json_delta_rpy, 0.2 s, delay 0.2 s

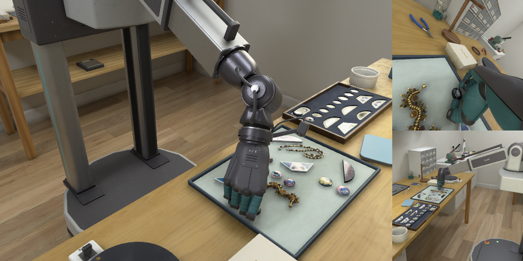R 717 -157 751, 2 -3 -100, 52 -86 4, 14, tips 17 25 104, 17 71 105, 6 36 87, -9 32 78, -18 32 70. Base. Camera 989 -553 1234, -63 57 -53, 67 74 0

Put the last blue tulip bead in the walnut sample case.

{"arm": {"grip": 0.11, "thumb": {"thumb_x": 0.9, "thumb_y": 3.8, "thumb_z": -0.3}, "index": {"index_x": 0.9, "index_y": -4.4, "index_z": -0.7}}}
